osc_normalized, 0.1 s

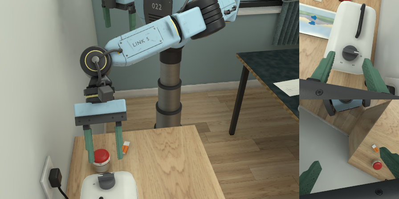R 290 -33 398, 0 0 -100, 0 100 0, 110. L 686 283 283, 42 44 -79, 72 -69 -1, 52. Camera 933 608 713, -64 -51 -58, -61 79 -2

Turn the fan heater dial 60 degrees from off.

[0.000, 0.000, 0.000, 0.000, 0.000, 0.000, -1.00, 0.019, 0.013, -0.022, 0.000, 0.000, 0.000, 0.05]
